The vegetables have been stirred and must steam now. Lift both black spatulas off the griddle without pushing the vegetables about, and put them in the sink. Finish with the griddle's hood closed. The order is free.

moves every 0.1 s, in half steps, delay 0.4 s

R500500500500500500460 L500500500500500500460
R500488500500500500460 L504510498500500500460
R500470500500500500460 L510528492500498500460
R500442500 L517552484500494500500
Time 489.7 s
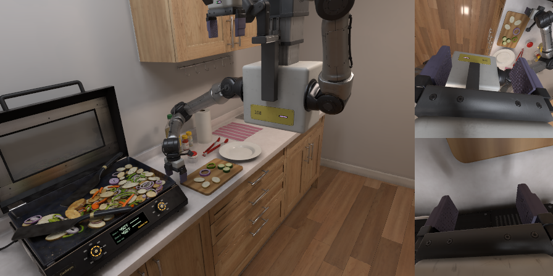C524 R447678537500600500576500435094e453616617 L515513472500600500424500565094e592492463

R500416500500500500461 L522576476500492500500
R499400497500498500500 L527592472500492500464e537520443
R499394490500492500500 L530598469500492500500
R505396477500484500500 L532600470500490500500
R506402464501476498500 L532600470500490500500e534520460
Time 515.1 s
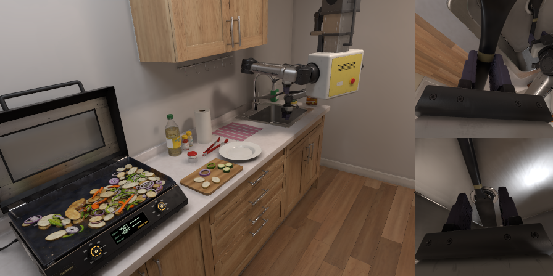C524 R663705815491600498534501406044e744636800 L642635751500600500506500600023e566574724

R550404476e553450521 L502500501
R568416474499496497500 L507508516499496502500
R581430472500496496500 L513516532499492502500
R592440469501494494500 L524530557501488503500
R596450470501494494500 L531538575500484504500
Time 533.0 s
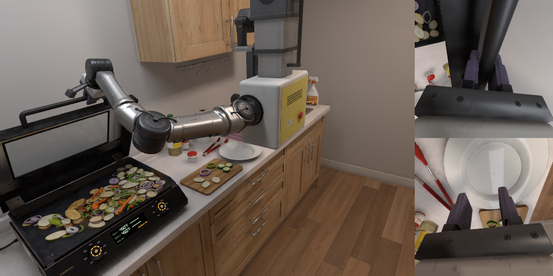C524 R538656638500600500578500437044e611607674 L382564501444569547448427545018e456578427

L564576445497500493500e559584468
L560580448497500493500e563582473
L558582451497500493500e567572478
L554588454497500493500e573572481
L550588456497500493500e578570484
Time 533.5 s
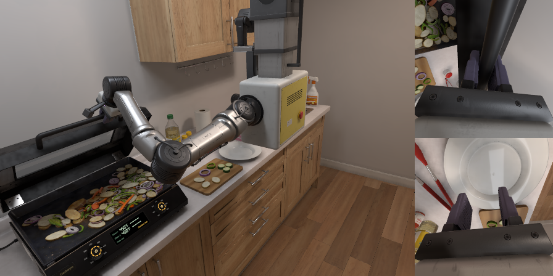C524 R538656638500600500578500437044e611607675 L400580485446571545446430546018e471599416

L546592460497500493500e579566490
L542594462496500495500e581560494
L539598467496500495500e582554496
L535600470496500495500e579548501
L530602474497500493500e577544505
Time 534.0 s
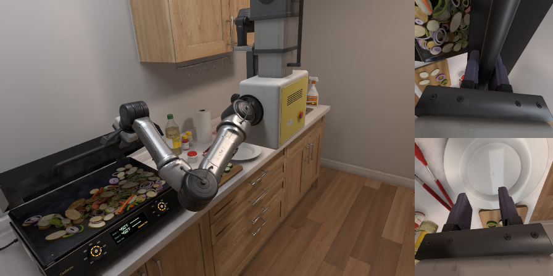C524 R539656638500600500578500437044e611607674 L413600474449574543444433548018e486615412

L526604476496500495500e572538509
L520602482496500495500e567514499
L516598486496500495500e557480483
L511578490496500495500e538458476
L506558494e521458478
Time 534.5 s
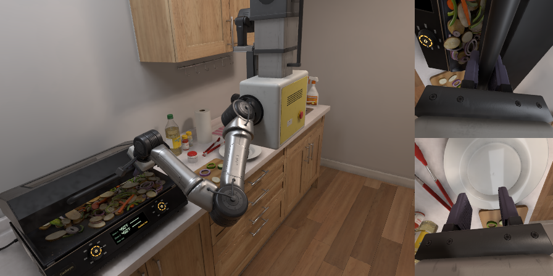C524 R539656638500600500578500437044e611607674 L423626466451577541442436550018e508629411

L502540497e508458479
L502530497499500497500e502460482
L502524497e498466487
L502520497498500496500e496476491
L501512498e496486495
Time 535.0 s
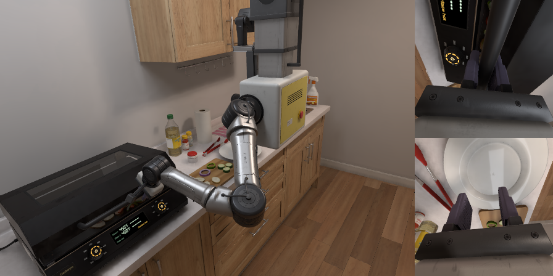C524 R539656638500600500578500437044e611607674 L427650463453579539440439551018e521625407

L501502498e497494498
Le498496499
hold
L500500500500500500528
hold
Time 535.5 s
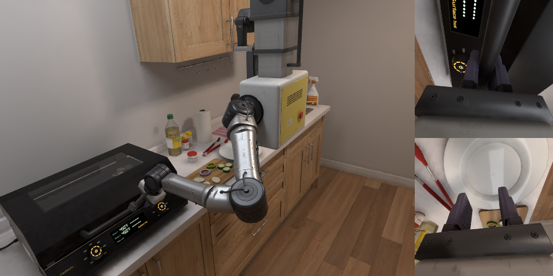C524 R539656638500600500578500437044e611607674 L428656462454580539439440552018e521620406

hold
hold
hold
hold
hold
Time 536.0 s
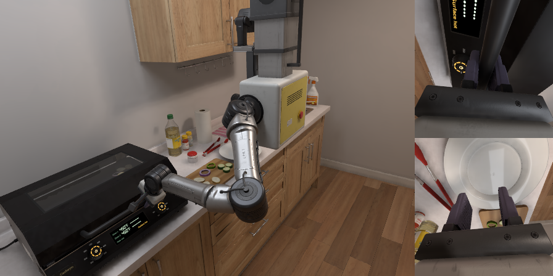C524 R538656638500600500578500437044e611607674 L428656462454580539439440552021e521620406

hold
L501498498
L507486493e505476491
L514472485e512454484
L520450475e523454486
L521432466501500498500e531468491
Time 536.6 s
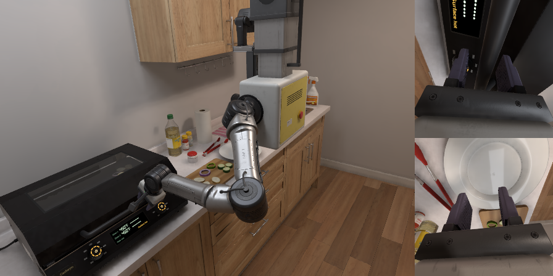C524 R538656638500600500578500437044e611607674 L428656462454580539439440552046e521620406

L515418460e526476495
L503414457e512478496
L496414457e503476495
L494422461e499478494
L494440471e496482495
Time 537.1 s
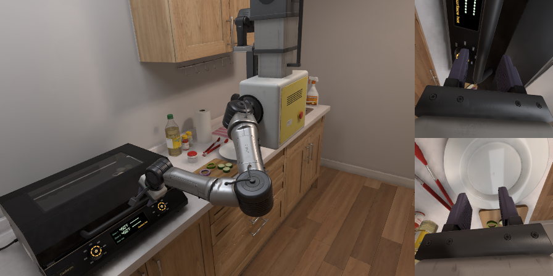C524 R538656638500600500578500437044e611607674 L431647457455580539439441552046e525612403

L495460481e495488497
L498480492e496496500
hold
hold
hold
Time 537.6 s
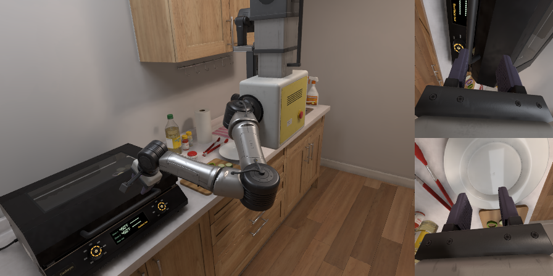C524 R538656638500600500578500437044e611607674 L431626447455581539438441552046e526606401

hold
hold
hold
hold
hold
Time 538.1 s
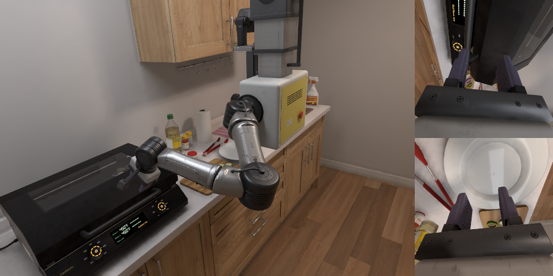C524 R538656638500600500578500437044e611607674 L431624446455581539438441552046e526606401

hold
hold
hold
hold
hold
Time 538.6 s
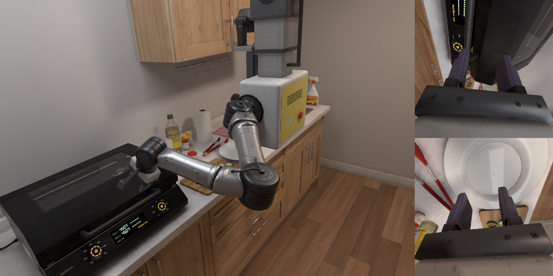C524 R538656638500600500578500437044e611607674 L431624446455581539438441552046e526606401

done
